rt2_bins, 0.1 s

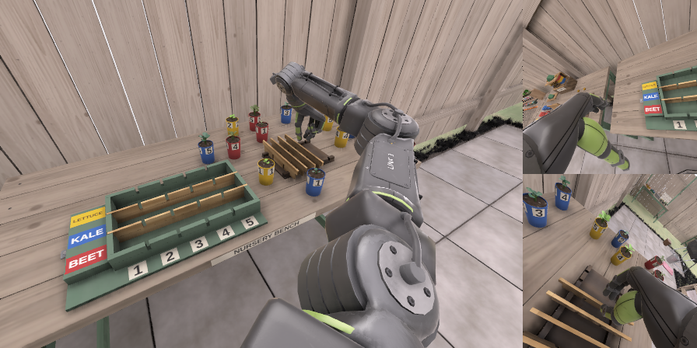R 306 -749 906, 6 7 -100, -49 -87 -9, 15, tips 15 32 125, 23 62 126, 6 62 125, -10 40 66, -22 39 60. L 425 -30 1124, 0 0 -100, -100 0 0, 96, tips 15 12 123, 21 -106 124, 4 -106 125, -13 -107 122, -28 -104 102. Base. Head -59 38. Camera 65 -78 1288, 41 -67 -61, -85 -52 0

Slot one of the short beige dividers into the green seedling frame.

0 128 128 128 128 128 128 216 128 128 128 128 128 128 128 128 128 128 128 128 128 128 128 128 128 128 128 128 128 0 128 128 128 128 128 128 128 128 128 128 128 128 128 128 128 128 128 128 128 128
